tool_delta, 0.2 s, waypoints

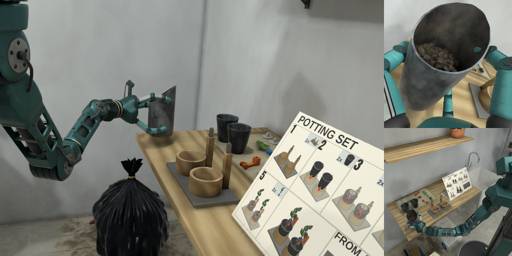R -73 363 1218, 97 9 24, 25 1 -97, 109, tips 0 -73 151, 50 29 152, -50 29 152. Base. Camera 1367, 2 32 95, 100 -7 0

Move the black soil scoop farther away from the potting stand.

R486500498498501501485t500514502i499499500m504498500 B500500500
